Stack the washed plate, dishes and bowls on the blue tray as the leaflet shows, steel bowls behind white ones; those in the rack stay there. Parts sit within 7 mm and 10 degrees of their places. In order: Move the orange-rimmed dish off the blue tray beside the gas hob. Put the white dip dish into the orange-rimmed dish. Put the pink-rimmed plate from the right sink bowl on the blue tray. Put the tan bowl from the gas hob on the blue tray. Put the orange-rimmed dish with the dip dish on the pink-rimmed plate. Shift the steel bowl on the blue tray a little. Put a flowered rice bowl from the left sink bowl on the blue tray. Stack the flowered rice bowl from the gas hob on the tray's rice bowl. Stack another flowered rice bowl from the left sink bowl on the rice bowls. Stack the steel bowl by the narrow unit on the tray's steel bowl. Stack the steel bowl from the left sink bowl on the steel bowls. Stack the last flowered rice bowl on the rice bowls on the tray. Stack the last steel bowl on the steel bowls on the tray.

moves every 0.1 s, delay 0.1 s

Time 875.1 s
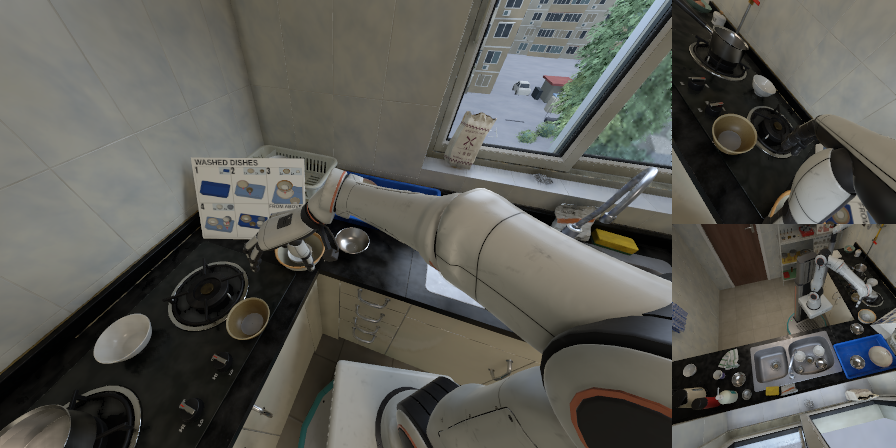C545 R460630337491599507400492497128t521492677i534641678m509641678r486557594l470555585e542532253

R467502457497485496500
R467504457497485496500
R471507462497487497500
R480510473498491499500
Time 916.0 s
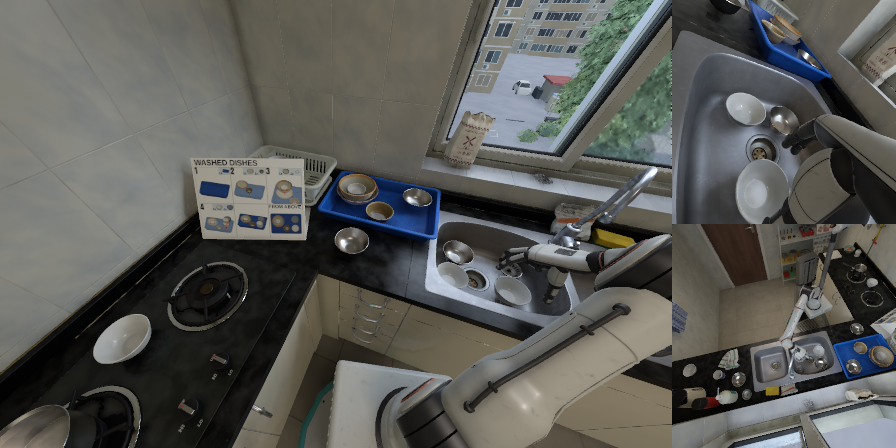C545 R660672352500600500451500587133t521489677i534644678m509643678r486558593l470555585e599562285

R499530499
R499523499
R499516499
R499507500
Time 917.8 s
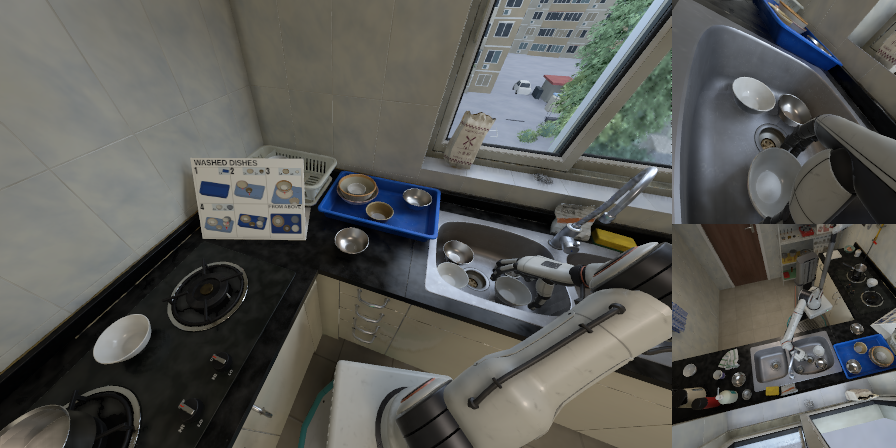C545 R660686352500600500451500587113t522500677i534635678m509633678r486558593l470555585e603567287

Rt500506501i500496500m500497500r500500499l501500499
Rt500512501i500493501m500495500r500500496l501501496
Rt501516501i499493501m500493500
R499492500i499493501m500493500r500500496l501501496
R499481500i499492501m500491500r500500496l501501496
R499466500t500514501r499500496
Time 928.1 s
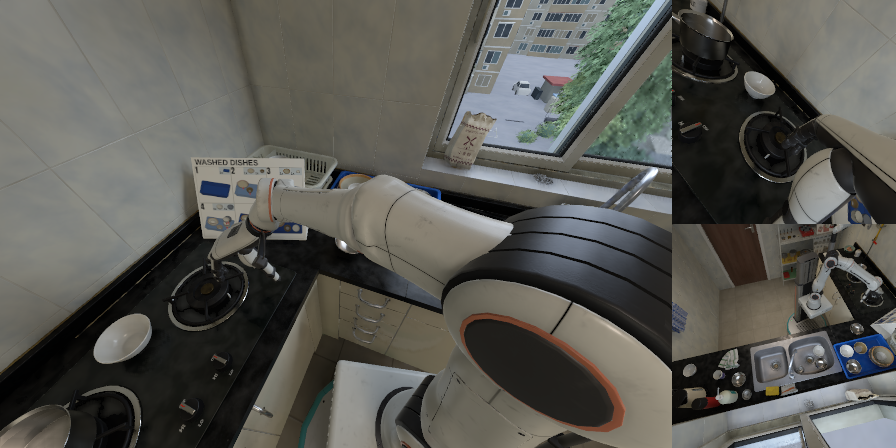C545 R434636334502600500400502506133t521489676i534644678m509644678r486557594l470555585e532533266

R450498472500490502500
R450497473499490502500
R450497473499490502500
R451498473499490502500
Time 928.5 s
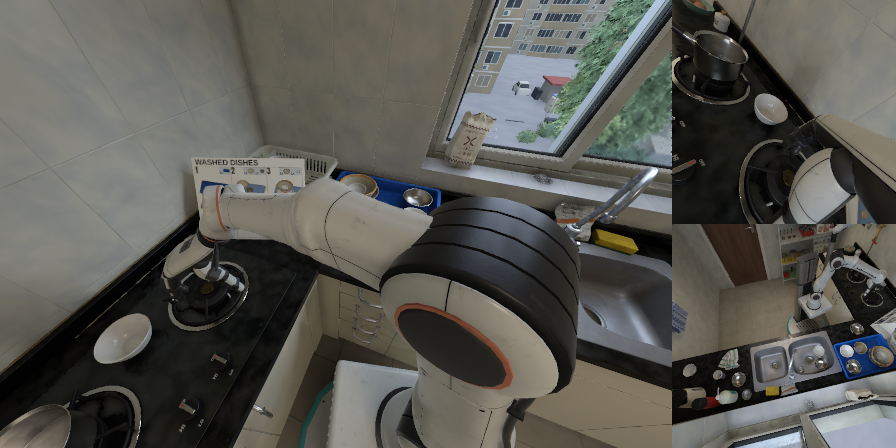C545 R413635322502600500400502491133t521489676i534644678m509644678r486557594l470555585e522536270

R450498472500490502500
R450498473500490502500
R451498473499490502500
R450498473499490502500
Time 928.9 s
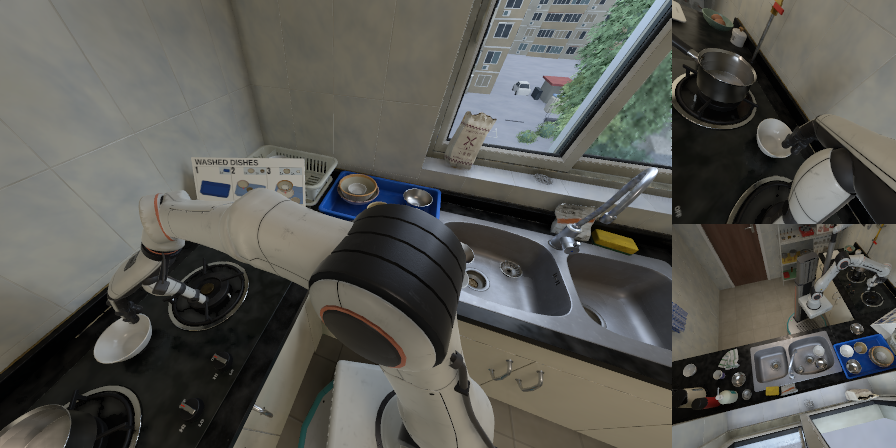C545 R391634311502600501403502476133t521489676i534644678m509644678r486557594l470555585e509540274

R452499474500490502500
R454499475500490502500
R463498479499492502500
R474499485499495502500
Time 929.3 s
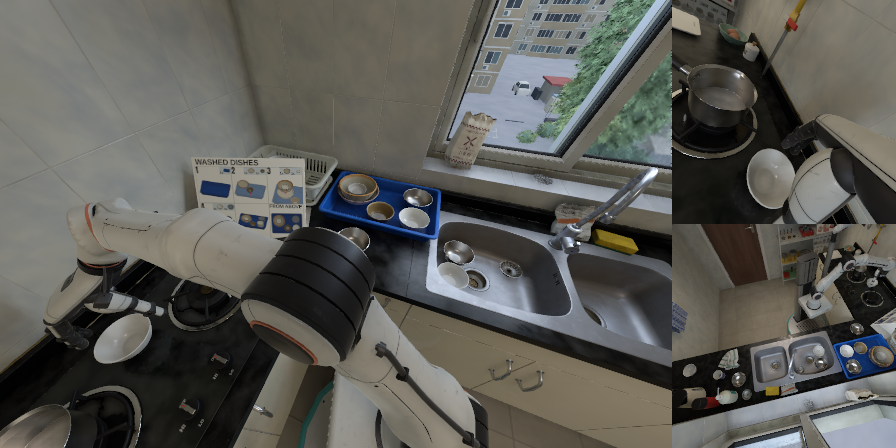C545 R371633300502600501408502461133t521489677i534644678m509644678r486557594l470555585e493549276

R486499492
hold
hold
hold
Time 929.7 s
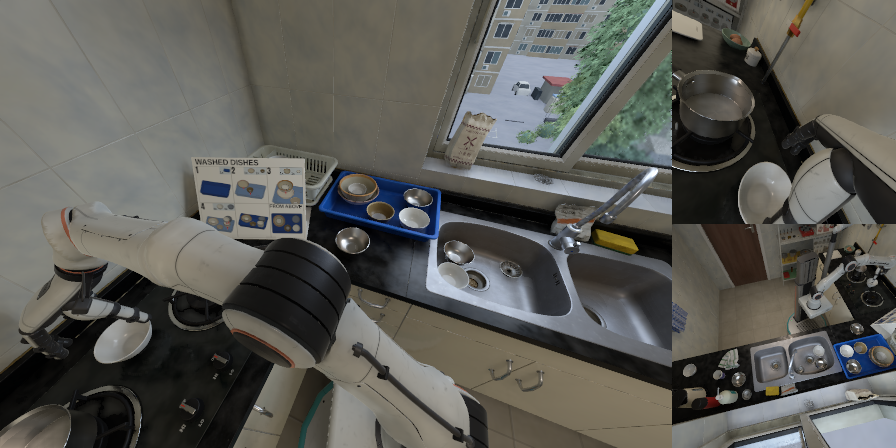C545 R366633297501600500409501458133t521489676i534644678m509644678r486557594l470555585e488554277

R501508503500503501500
R502518506500506501500
R503525506500506500500
R502525504500504500500
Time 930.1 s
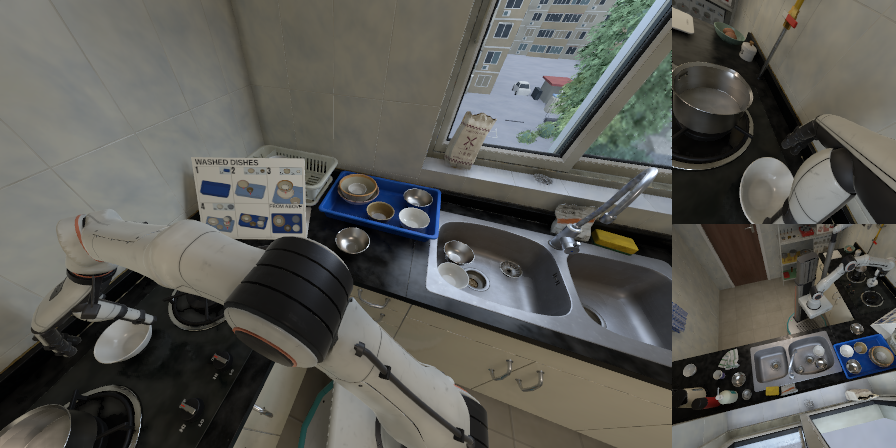C545 R366639299500600500407500464133t521489676i534644678m509644678r486557594l470555585e488553277

R502521502500502501500
R501515501
R501507500
hold
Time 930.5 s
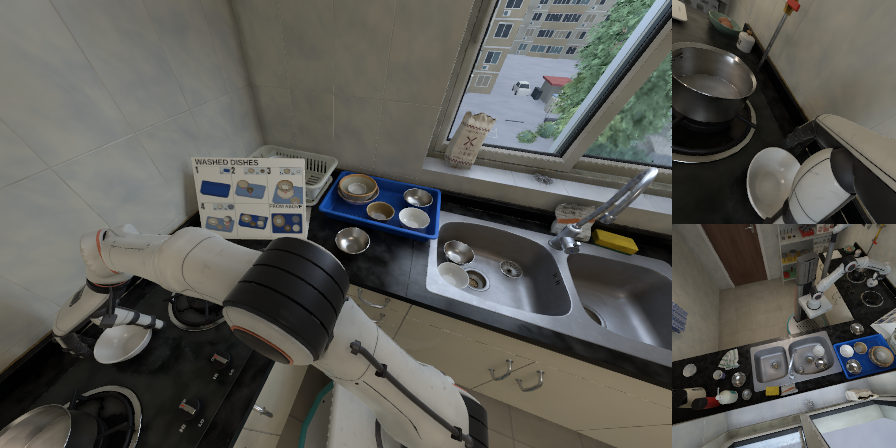C545 R366647299500600500406500466133t521489676i534644678m509644678r486557594l470555585e487554277

hold
Rt500503500i500497500m500498500
Rt500505500i500495500m500496500
Rt500505500m500496500
Rt500504500i500496500m500496500
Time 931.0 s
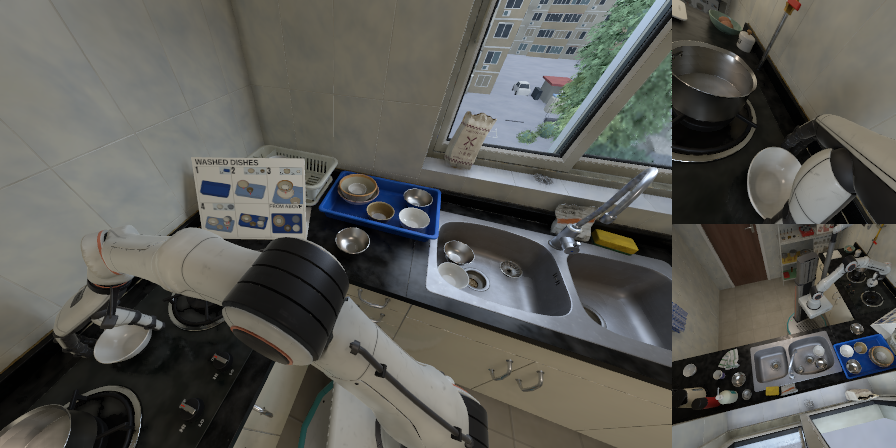C545 R366647299500600500406500466126t521493677i534639678m509641678r486557594l470555585e487554277

Rt500505500i500496500m500496500
Rt500505500i500496500m500496500
Rt500504500i500496500m500495500
Rt500504500i500496500m500495500
Rt500499500i500501500m500495500
Rt500499500m500495500
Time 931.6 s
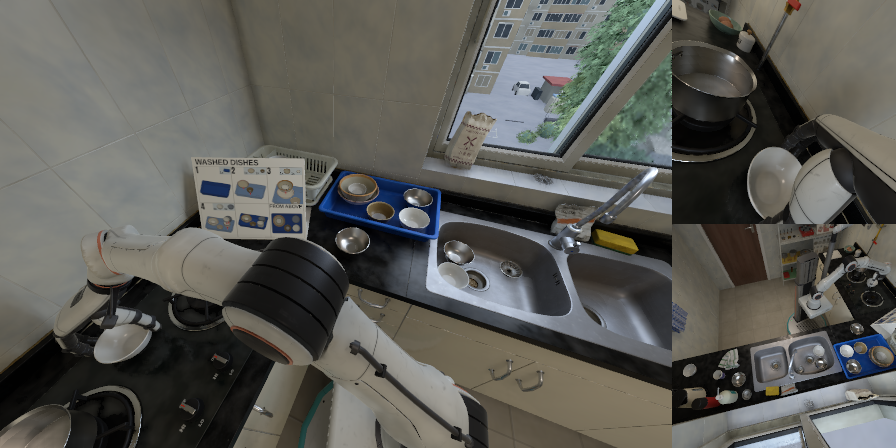C545 R366647299500600500406500466112t521500677i534633678m509634678r486557594l470555585e487554277

Rm500500499
Rt500507501i499496500m500498500r500500499l500500499
Rt500513501i499493501m500496500r500500496l501500496
Rt501517501i499491501m500493500
R501497500m500492500r500500496l501501496
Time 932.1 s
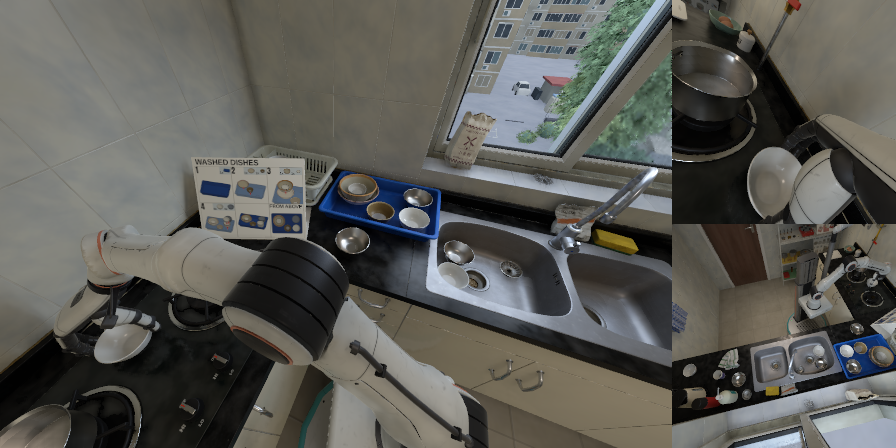C545 R366647299500600500406500466110t521501677i533633678m509632678r486557591l470555582e487554277

R501487500r500500496l501501496
R502475500t500514501r500500496
R510465505500502500500r500501496l500501497
R520464510500504500500r500501496l500501497
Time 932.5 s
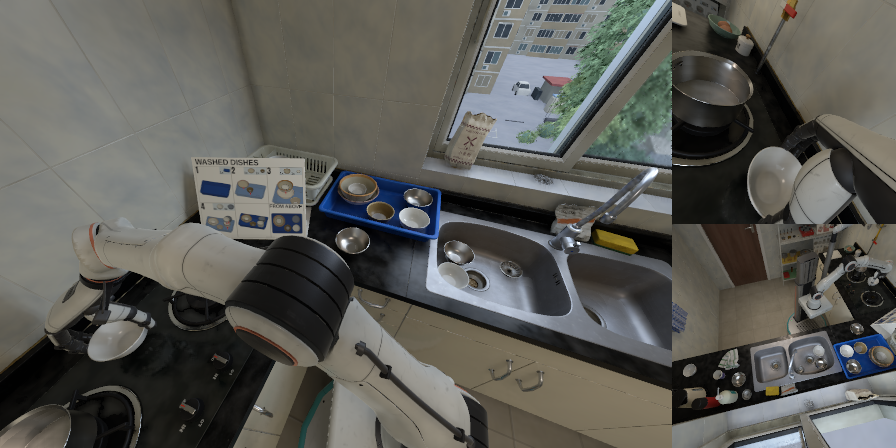C545 R367640299499600500406499466109t521502677i533633678m509631678r486557586l470557578e489553277

R533473517500506500500
R543485522500508499500r499501496l500501497
R548493525500509499500
R549495525500509499500
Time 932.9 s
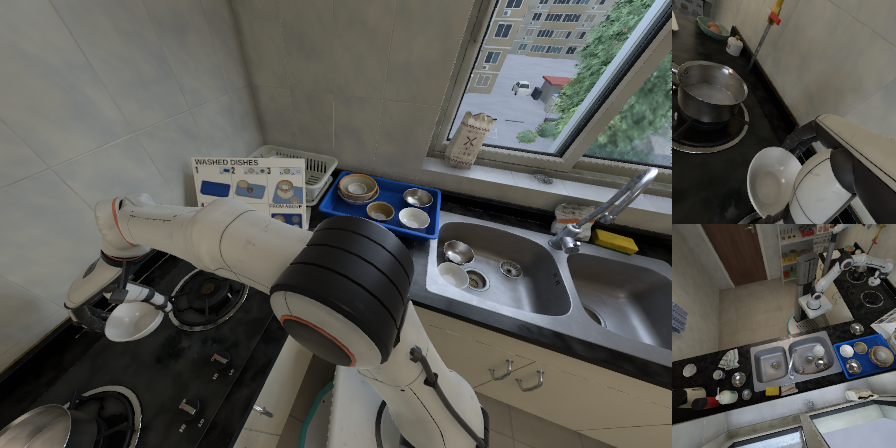C545 R382631308499600500403499476109t521502677i533633678m509631678r486558582l470558574e501545275

R550497526500509499500r500502498l500501498
R550497526500509499500
R549498525500509499500
R549499525500509498500
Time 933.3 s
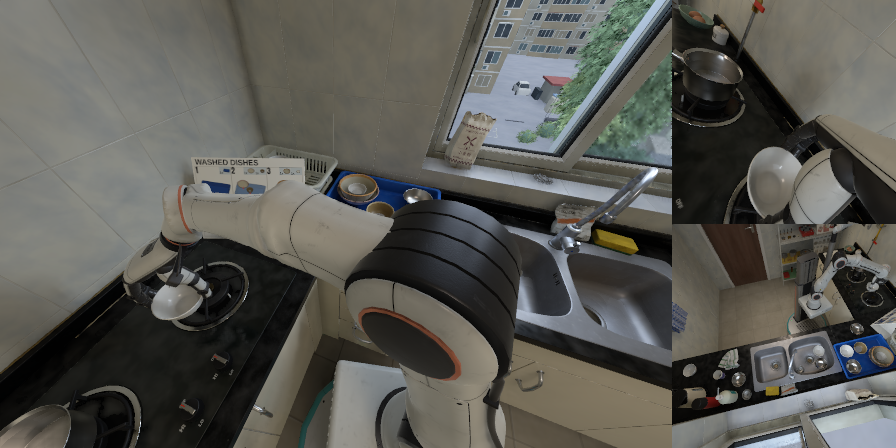C545 R403630319498600500401498490109t521502677i533633678m509631678r486560580l469559572e516538272

R550499526500509498500
R549499526500509498500
R549499526500509498500
R550499526500509498500
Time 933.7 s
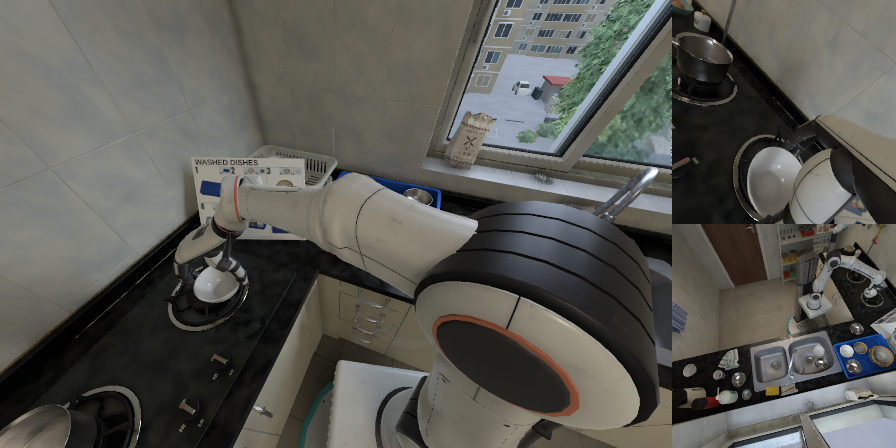C545 R424630330498600499400498504109t521502677i533633678m509631678r486560580l469559572e527534267

R549499525500509499500
R549500525501509499500
R549500525501509498500
R548499525500509498500
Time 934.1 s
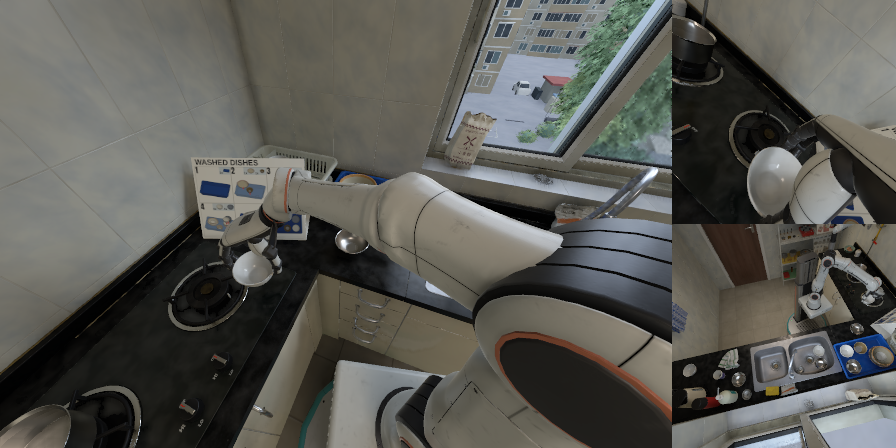C545 R444630341498600500402498518109t521502677i533633678m509631678r486560580l469559572e536533262

R549499526500509498500
R550500526500509498500
R549500525500509498500
R549499525500509498500
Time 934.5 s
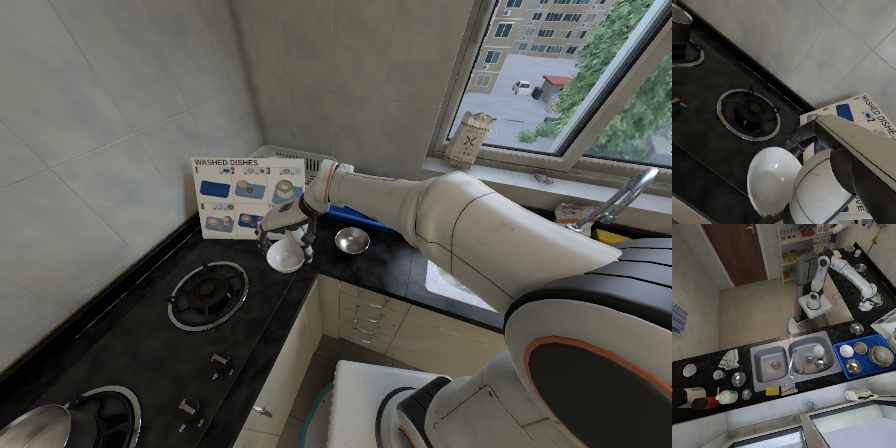C545 R465630352498600500405498532109t521502677i533633678m509631678r486560580l469559572e539532259

R550499526500510498500
R549500525500509498500
R549500525500509498500
R549500526500509499500
